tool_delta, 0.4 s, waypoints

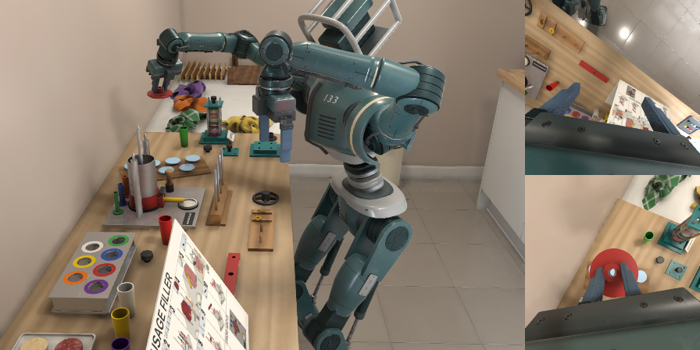R -353 530 1786, -31 86 40, 78 -1 63, 29. L 28 437 1052, 0 100 0, 35 0 -94, 110. Base. Camera 826, 0 43 90, 100 -1 0

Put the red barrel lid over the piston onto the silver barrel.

R494495462498500503471 L500500500 B500500500
